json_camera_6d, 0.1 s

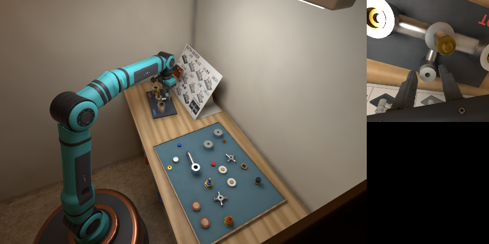R -99 -178 1210, 0 69 72, -73 -50 47, 36. Camera 825, 0 -69 -73
{"arm": {"position": [-0.099, -0.178, 1.210], "rotation": [-0.685, 0.524, -0.507, -0.729, -0.497, 0.471], "gripper": 0.036}}

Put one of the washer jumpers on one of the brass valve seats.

{"arm": {"position": [-0.098, -0.182, 1.205], "rotation": [-0.665, 0.536, -0.520, -0.747, -0.483, 0.457], "gripper": 0.036}}
